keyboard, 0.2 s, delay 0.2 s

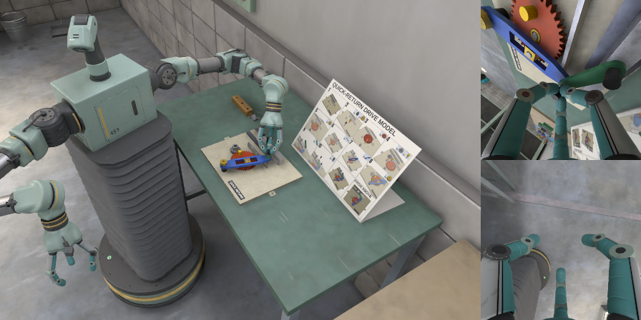R -462 922 519, 11 94 -32, -99 7 -14, 75, tips 0 -46 147, 39 23 146, -39 22 146. L 102 993 1074, -11 82 -56, 19 57 80, 8, tips 0 7 146, 12 -5 146, -14 -8 146. Base. Camera 1057, -1 70 72, 100 1 0

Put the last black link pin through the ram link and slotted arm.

L> z6 thumb 0 1 0 index 1 -1 0
